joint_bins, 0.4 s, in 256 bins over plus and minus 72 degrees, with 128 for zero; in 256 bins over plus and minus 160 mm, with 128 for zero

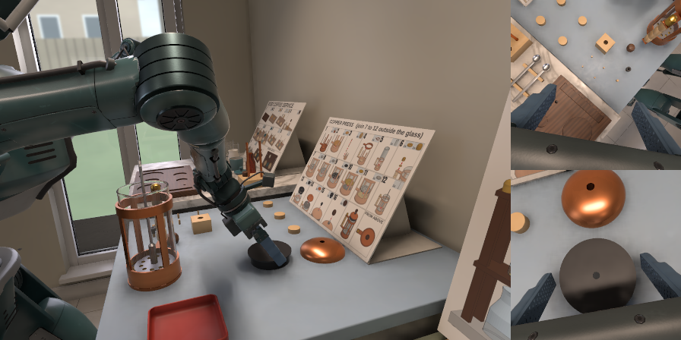R joints 100 17 -126 101 -124 56 101, 522 -60 33, 52 0 -85, 1 -100 0, 109. L joints 118 92 -83 120 -61 98 -23, 324 342 310, 21 -36 -91, -86 -50 0, 98. Torso joints 360. Base. Camera 326 -680 367, 26 93 -24, 96 -29 -6

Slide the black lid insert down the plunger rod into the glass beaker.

128 128 128 128 128 128 128 211 128 128 128 128 128 128 128 227 128 128 128 128
